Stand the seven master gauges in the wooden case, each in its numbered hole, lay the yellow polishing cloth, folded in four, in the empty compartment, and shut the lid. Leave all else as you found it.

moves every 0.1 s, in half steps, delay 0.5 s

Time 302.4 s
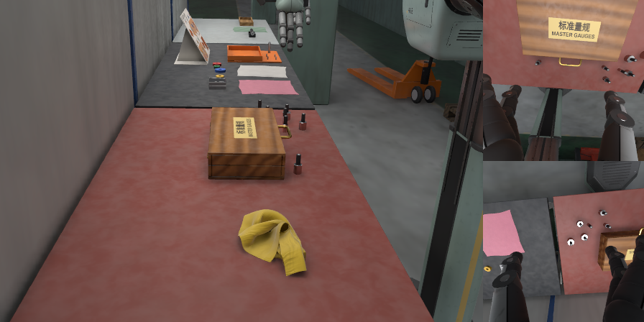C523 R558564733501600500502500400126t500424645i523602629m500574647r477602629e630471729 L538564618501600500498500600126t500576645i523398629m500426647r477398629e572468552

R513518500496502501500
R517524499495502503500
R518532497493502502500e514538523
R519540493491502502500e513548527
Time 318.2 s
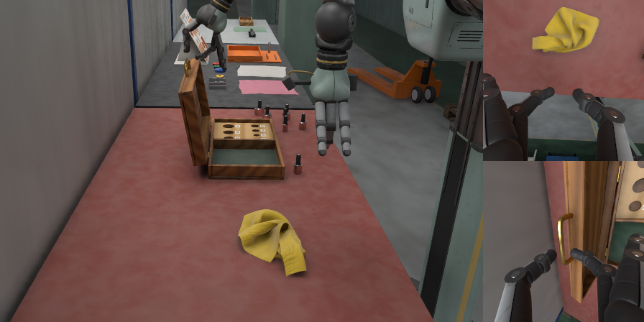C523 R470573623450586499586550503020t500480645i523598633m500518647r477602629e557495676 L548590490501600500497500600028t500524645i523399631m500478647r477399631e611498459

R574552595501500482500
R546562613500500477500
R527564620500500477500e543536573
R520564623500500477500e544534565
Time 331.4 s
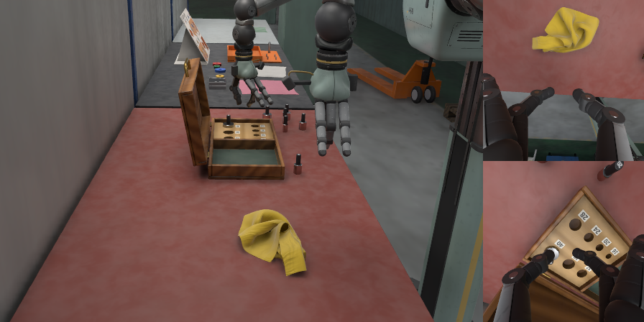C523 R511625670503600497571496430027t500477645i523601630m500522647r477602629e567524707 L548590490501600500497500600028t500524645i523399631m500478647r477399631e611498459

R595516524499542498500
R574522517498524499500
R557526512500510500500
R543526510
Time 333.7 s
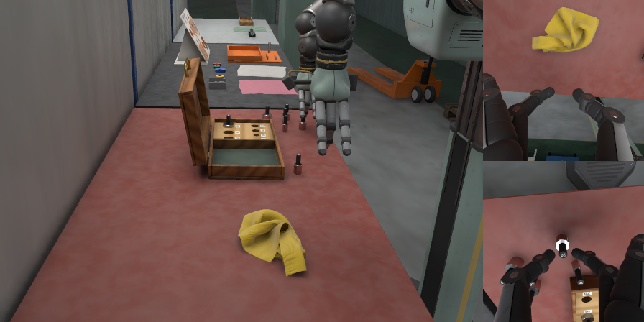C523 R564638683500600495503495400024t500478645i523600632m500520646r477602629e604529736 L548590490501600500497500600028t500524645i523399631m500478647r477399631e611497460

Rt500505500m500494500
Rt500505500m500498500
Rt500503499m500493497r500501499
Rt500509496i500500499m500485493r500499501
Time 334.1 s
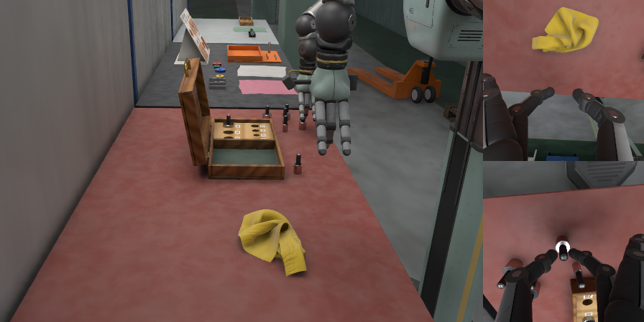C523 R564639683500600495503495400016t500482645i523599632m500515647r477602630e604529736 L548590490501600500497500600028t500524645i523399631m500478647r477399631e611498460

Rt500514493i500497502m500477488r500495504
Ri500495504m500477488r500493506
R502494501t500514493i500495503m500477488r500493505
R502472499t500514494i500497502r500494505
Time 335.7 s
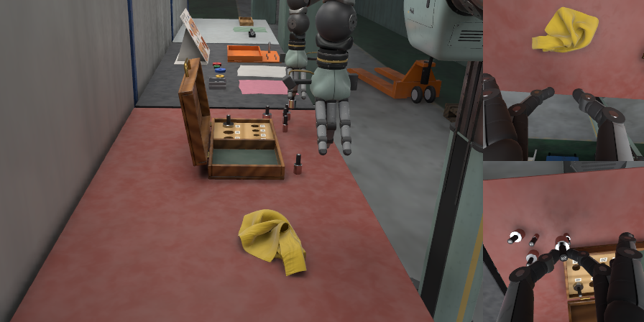C523 R549617678500600495503495400008t500486644i523588641m500511647r477582644e599523734 L548590490501600500497500600028t500524645i523399631m500478647r477399631e611498460

R469546493e470514466
R492554500
R501546502
R503528503
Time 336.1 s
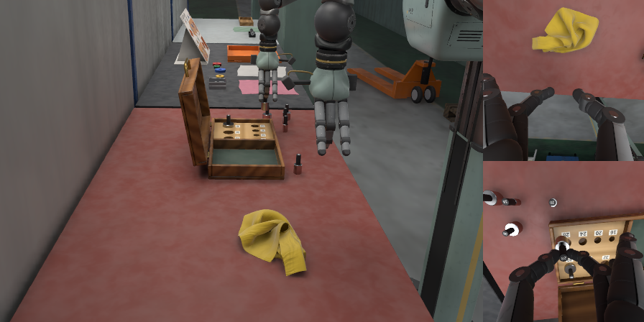C523 R525618670501600495503495400008t500486644i523588641m500511647r477581644e579523721 L548590490501600500497500600028t500524645i523399631m500478647r477399631e611498460

hold
hold
R504496499
hold
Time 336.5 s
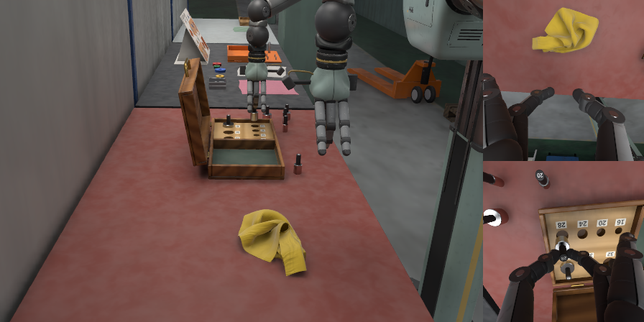C523 R518628668501600496503496400008t500486644i523588641m500511647r477581644e572524712 L548590490500600500497500600028t500524645i523399631m500478647r477399631e611497459

R507496498
R508496494
hold
R505498497
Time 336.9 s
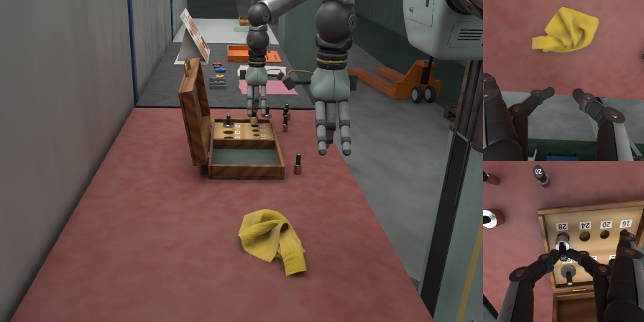C523 R518630669500600496503496400008t500486644i523588641m500511647r477581644e571526712 L548590490500600500497500600028t500524645i523399631m500478647r477399631e611497459

hold
hold
hold
R501500502
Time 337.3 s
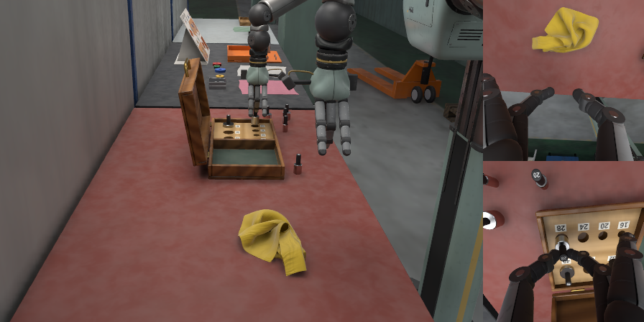C523 R519630668500600496503496400008t500486644i523588641m500511647r477581644e572526712 L548590490501600500497500600028t500524645i523399631m500478647r477399631e611497459

R499502504
R501504502
R502504501
R502504501
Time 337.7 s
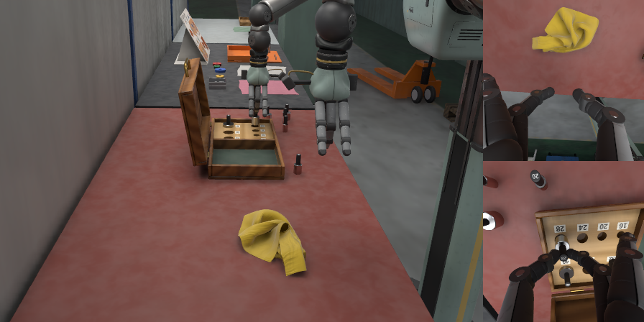C523 R519630667500600496503496400008t500486644i523588641m500511647r477581644e572526712 L548590490501600500497500600028t500524645i523399631m500478647r477399631e611497460

R502504501
R501504502
R501502502
R502500501
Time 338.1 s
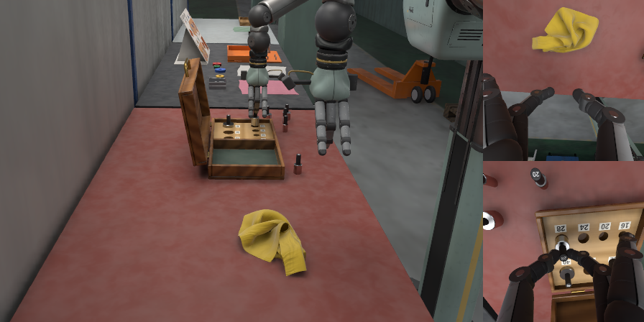C523 R519631668500600496503496400008t500486644i523588641m500511647r477581644e572527712 L548590490501600500497500600028t500524645i523399631m500478647r477399631e611497460

hold
hold
R502504501
R502512501
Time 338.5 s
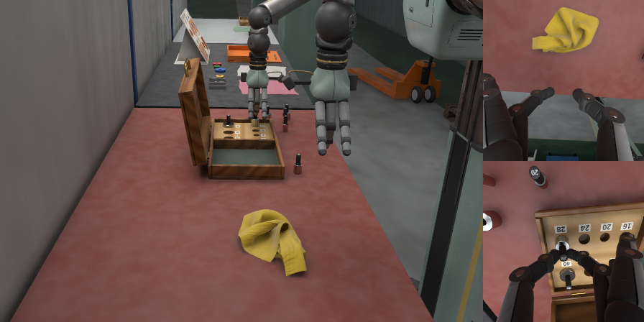C523 R519633668500600496503496400008t500486644i523588641m500511647r477581644e571527712 L548590490501600500497500600028t500524645i523399631m500478647r477399631e611497460

R504518501
R504518501t500511496m500482492
R502510501t500504499m500494498
Rt500499500m500501500
hold
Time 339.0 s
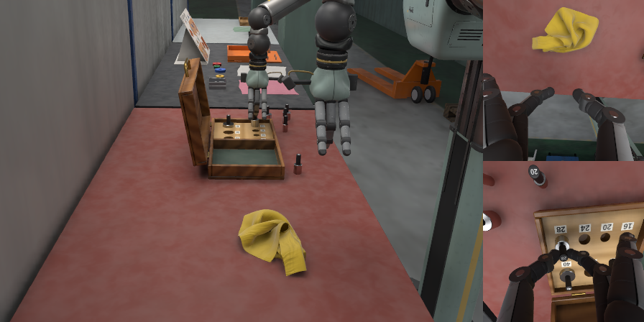C523 R519633668500600496503496400008t500486644i523588641m500511647r477581644e571528712 L548590490501600500497500600028t500524645i523399631m500478647r477399631e611497459

hold
Rt500499499m500500499
Rt500497499m500502499
Rt500493500i500505497m500508500r500507496
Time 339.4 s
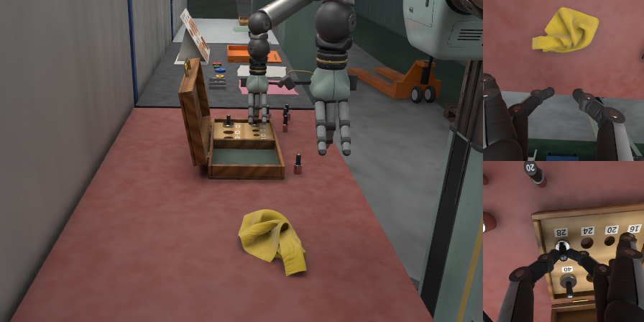C523 R519637668500600496503496400008t500486645i523588641m500512647r477581644e571530711 L548590490501600500497500600028t500524645i523399631m500478647r477399631e611497459

Rt500493500i500506496m500507500r500512493
Rt500496500i500511491m500504500r500512492
R502494501t500499500i500509493r500510493
R502476501i500508493
R506454502t500499500i500505496m500502500r500506495
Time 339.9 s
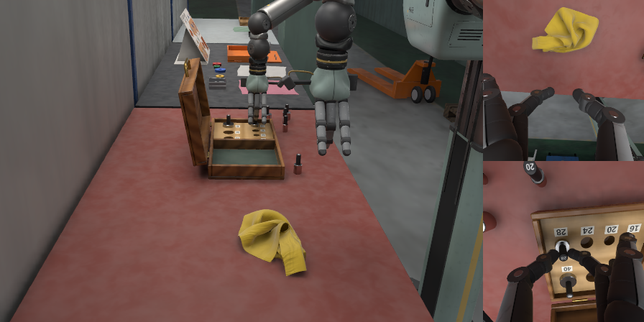C523 R519637668500600496503496400013t500483644i523588641m500514646r477581644e571530711 L548590490501600500497500600028t500524645i523399631m500478647r477399631e611497459

R523446507
R544450513i500503497r500504497
R575470522e541484545
R595494526t500499500e555490554
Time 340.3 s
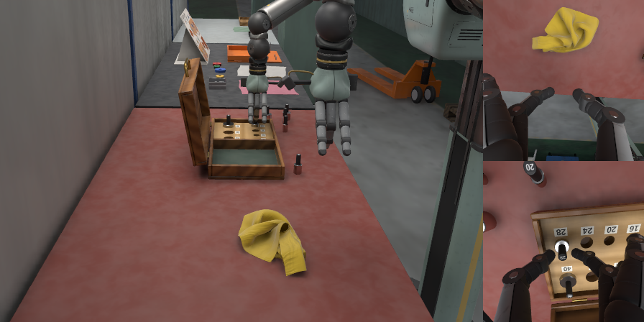C523 R519637668500600496503496400024t500478645i523597634m500520646r477593637e571530711 L548590490501600500497500600028t500524645i523399631m500478647r477399631e611497459

R593514525i500503497r500504496
R575522520
R556528516
R538528511
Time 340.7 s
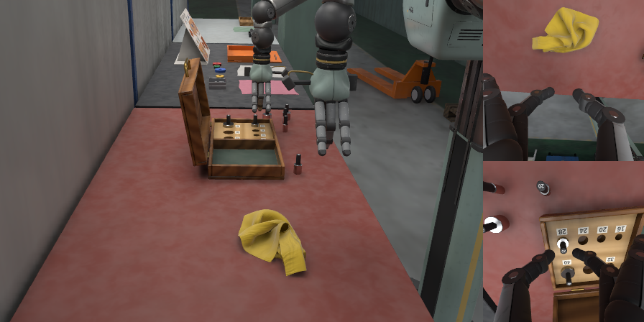C523 R523627669500600496503496400027t500477645i523601631m500522646r477597634e575525716 L548590490501600500497500600028t500524645i523399631m500478647r477399631e611497459

R522516504
hold
hold
hold
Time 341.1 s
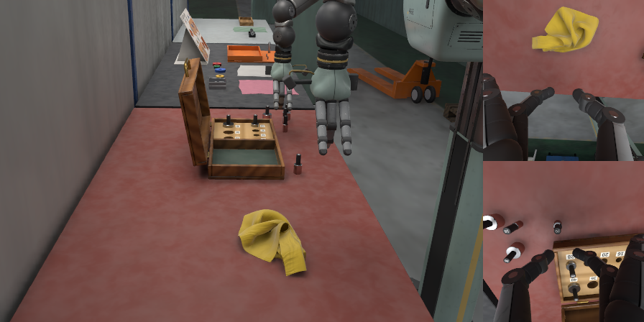C523 R542628674499600496503496400028t500476645i523600632m500522646r477601630e587525727 L548590490500600500497500600028t500524645i523399631m500478647r477399631e611498460

R501516502
R499534502t500501500i500503497m500499500
R499538502m500498500
R502530501t500505499i500501499m500492498r500497503
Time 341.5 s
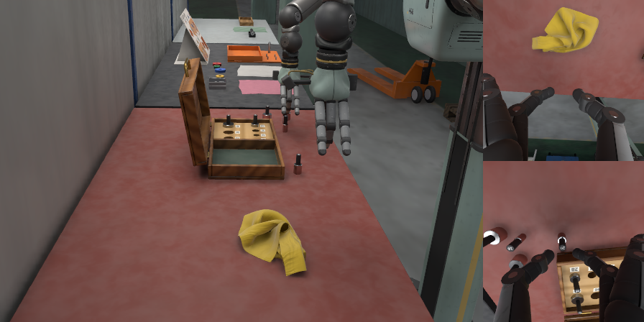C523 R547632675500600495503495400028t500476645i523600632m500522646r477603629e590526729 L548590490501600500497500600028t500524645i523399631m500478647r477399631e611498460

R502516501t500502500i500503497m500498500r500500501
Rt500504500m500496500
Rt500503501m500497501r500501499
Rt500504501
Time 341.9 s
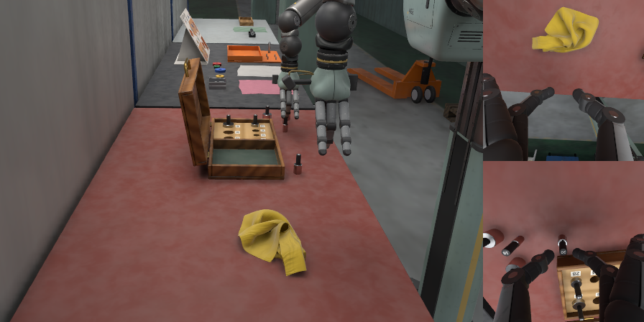C523 R546637675500600495503495400027t500477645i523600632m500521646r477603629e589528728 L548590490501600500497500600028t500524645i523399631m500478647r477399631e611498460

Rt500504500m500496500
Rt500505500m500495500
Rt500505500m500495500
Rt500501500m500499500
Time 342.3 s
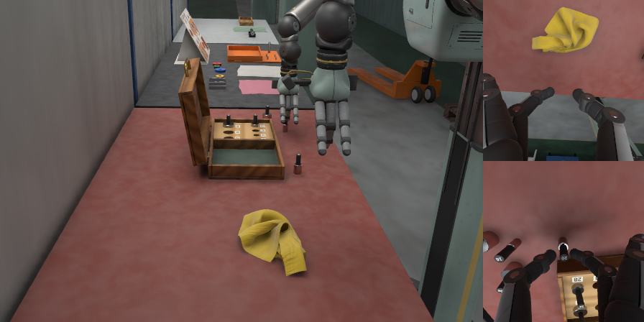C523 R546640675500600496503496400019t500480644i523599632m500517646r477602630e588530727 L548590490501600500497500600028t500524645i523399631m500478647r477399631e611498460

Rt500505498i500502498m500491496r500501499
Rt500511495i500499501m500483492r500497502
Rt500515493i500496503m500478489r500494505
R502494499i500495504r500493505
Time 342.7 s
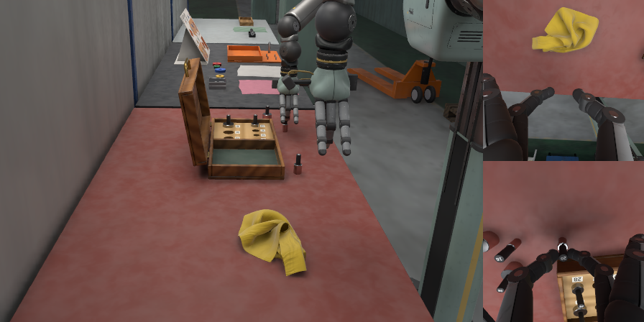C523 R546640675500600495503495400011t500484645i523599632m500513647r477601631e588530727 L548590490501600500497500600028t500524645i523399631m500478647r477399631e611498460

R502470499i500494504m500478490r500495504
R502444501i500494504m500478489r500497502
R501422498i500495503r500499501e508468509
R496414493i500494504e503464505
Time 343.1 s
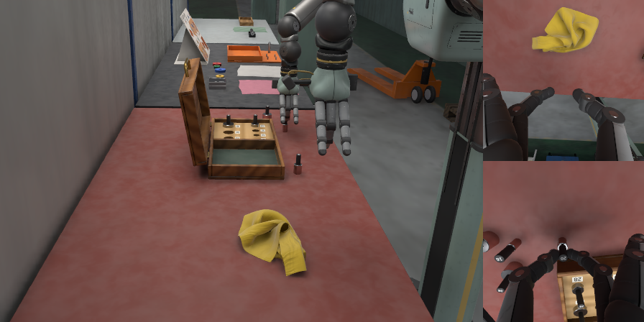C523 R546640676500600495503495400009t500485645i523597634m500511646r477597634e588530727 L548590490501600500497500600028t500524645i523399631m500478647r477399631e611498460

R475428470i500494504e470470481
R452448444e440480457
R432472420e415490434
R422490411i500500499e411500418 Le495500503
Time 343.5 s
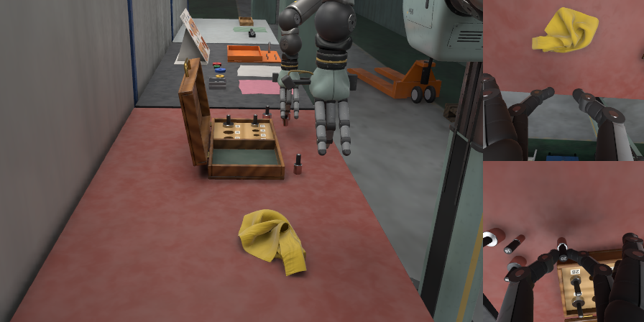C523 R546632675500600495503495400008t500486644i523590639m500511646r477589640e590528728 L548590490501600500497500600028t500524645i523399631m500478647r477399631e611498460

R417496405e411502405
R427504414i500499500e425500407
R450526437i500495502e445508424
R472544467e470518452
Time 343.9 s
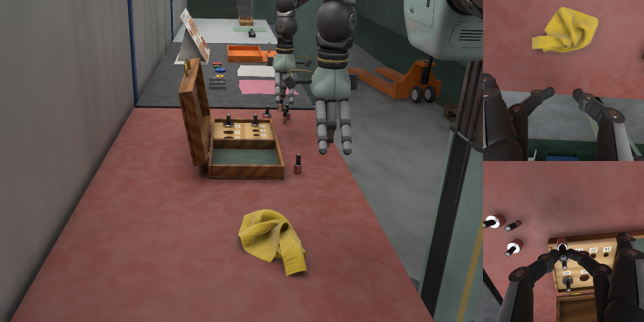C523 R539618667500600495503495400008t500486644i523584643m500511646r477589640e585521725 L548590490500600500497500600028t500524645i523399631m500478647r477399631e611497460

R490554491i500495502
R499550502
R503530505
hold
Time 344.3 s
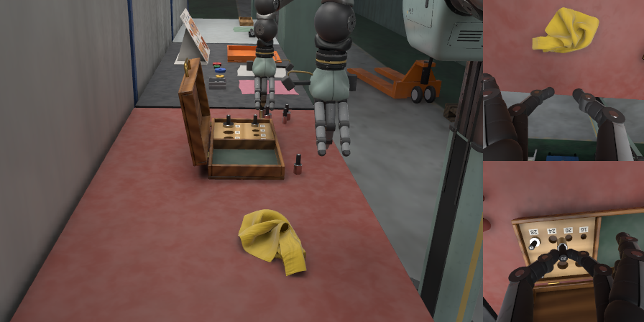C523 R522619648500600496503496400008t500486644i523583642m500511646r477589640e567521706 L548590490501600500497500600028t500524645i523399631m500478647r477399631e611498460

R502498501
hold
hold
R502500499
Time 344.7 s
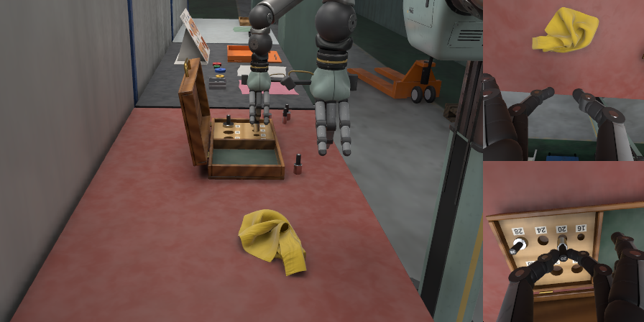C523 R520630645500600496503496400008t500486644i523578645m500511646r477589640e563526699 L548590490500600500497500600028t500524645i523399631m500478647r477399631e611498459

R501504496
R501506496
R502506499
R504504501
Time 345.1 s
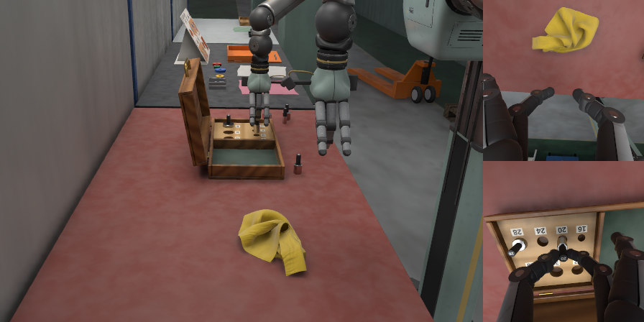C523 R519630645500600496503496400008t500486644i523578645m500511646r477589640e563526699 L548590490500600500497500600028t500524645i523399631m500478647r477399631e611497459

R503504503
R503504503
R504504501
R502502501
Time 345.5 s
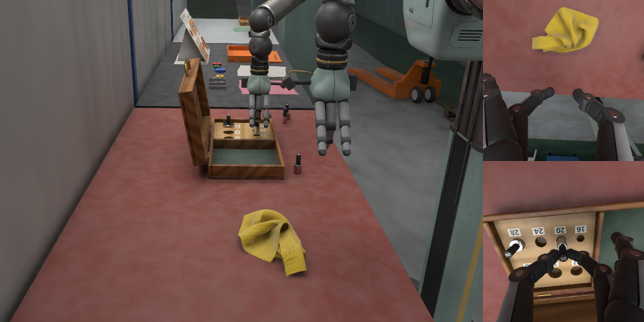C523 R519632644500600496503496400008t500486644i523578645m500511646r477589640e562527699 L548590490501600500497500600028t500524645i523399631m500478647r477399631e611497459

hold
hold
hold
hold
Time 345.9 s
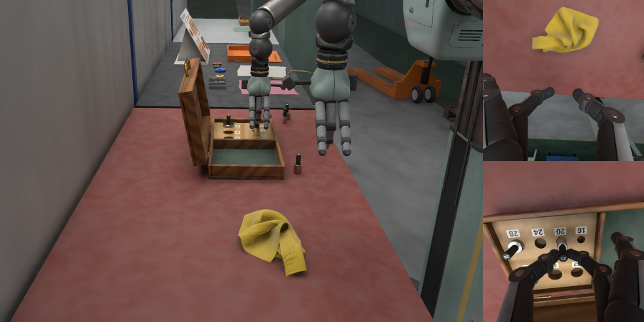C523 R520633644500600496503496400008t500486644i523578645m500511646r477589640e562528699 L548590490501600500497500600028t500524645i523399631m500478647r477399631e611497459

hold
R503496503
hold
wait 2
R501508502
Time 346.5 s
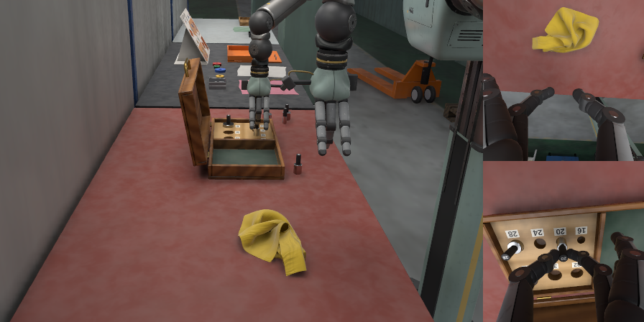C523 R519633644500600496503496400008t500486644i523578645m500511646r477589640e562528698 L548590490501600500497500600028t500524645i523399631m500478647r477399631e611497459

R501516502
R504518501
R502516501t500511496m500483493
R501510502t500504499m500494498
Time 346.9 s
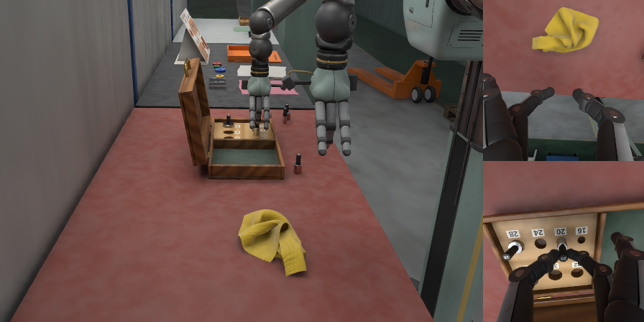C523 R520633644500600496503496400008t500486644i523578645m500511646r477589640e562528699 L548590490501600500497500600028t500524645i523399631m500478647r477399631e611497459

Rt500499500m500501500
hold
Rt500499500
Rm500500499
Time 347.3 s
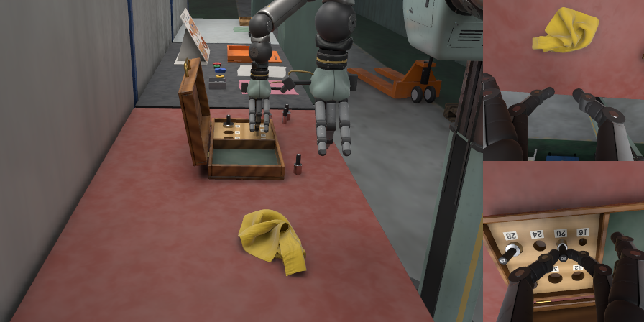C523 R520636644500600496503496400008t500486644i523578645m500511646r477589640e562530698 L548590490501600500497500600028t500524645i523399631m500478647r477399631e611497459

Rt500497499m500502499
Rt500493500i500508496m500507500r500504497
Ri500516491r500507495
Rt500497500i500517490r500510492
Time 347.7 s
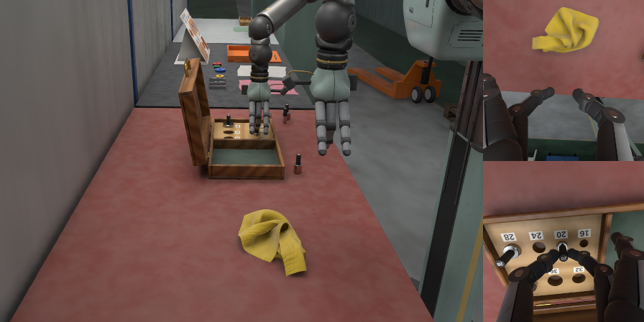C523 R520637644500600496503496400012t500484645i523578645m500513647r477589640e562530698 L548590490501600500497500600028t500524645i523399631m500478647r477399631e611497459

R502494501i500515490r500507494
R502472501
R506450495t500498500i500506495m500502500r500504497
R517444472i500504497
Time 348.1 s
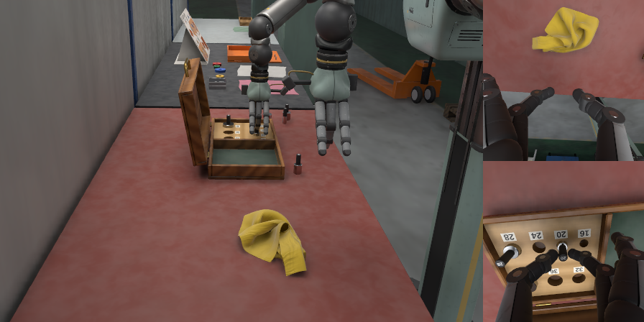C523 R520637644500600496503496400017t500481645i523579644m500516646r477590639e562530698 L548590490501600500497500600028t500524645i523399631m500478647r477399631e611497459

R532452441r500503497e486478477
R547474412r500504496e474492453
R555492391e471508435
R561500384r500504496e471516427
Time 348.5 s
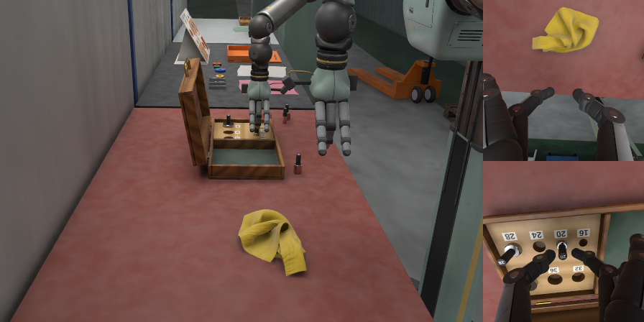C523 R520635644500600496503496400024t500478645i523598633m500520647r477596635e562529698 L548590490501600500497500600028t500524645i523399631m500478647r477399631e611497459

R559500382e472516417
R563504383499500498500e474516409
R558502386e477502400
R554512399e483498401
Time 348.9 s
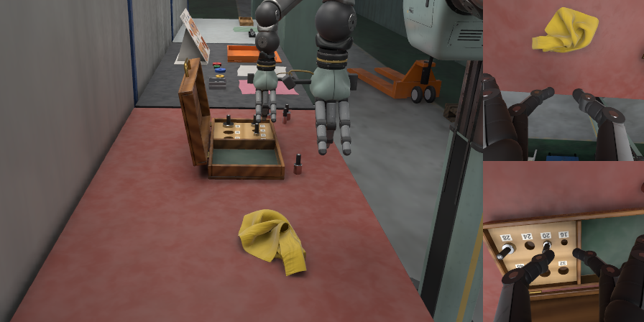C523 R525626632499600495503495400028t500477645i523603629m500522647r477597634e560525694 L548590490500600500497500600028t500524645i523399631m500478647r477399631e611498460

R542520421e492506421
R532528441
R524528459
R514516481
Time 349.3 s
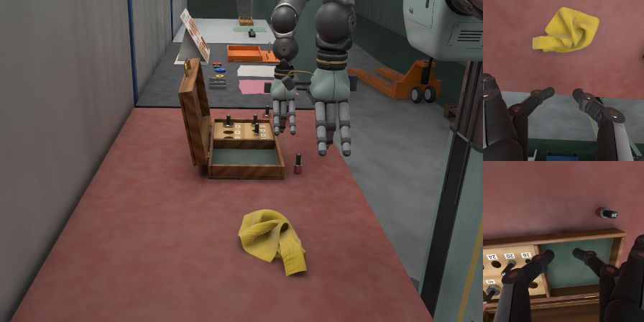C523 R538626607500600496503496400028t500476645i523602629m500522647r477596634e554528677 L548590490501600500497500600028t500524645i523399631m500478647r477399631e611498460

hold
hold
hold
R502514501t500501500m500498500r500506495
